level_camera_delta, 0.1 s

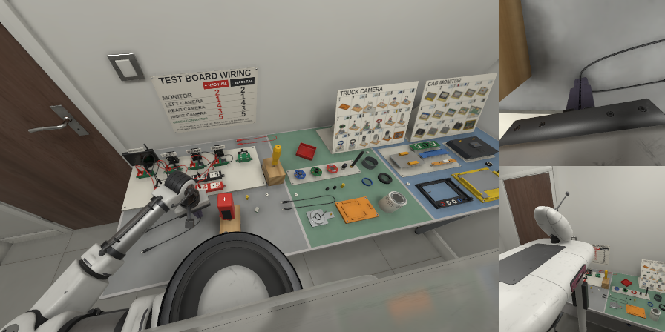R -197 642 259, 0 100 1, -90 0 -44, 1. Base. Head -11 52. Camera 659, 0 79 61, 100 0 0

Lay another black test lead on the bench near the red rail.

R500500500500500500521 B500500500 E500500
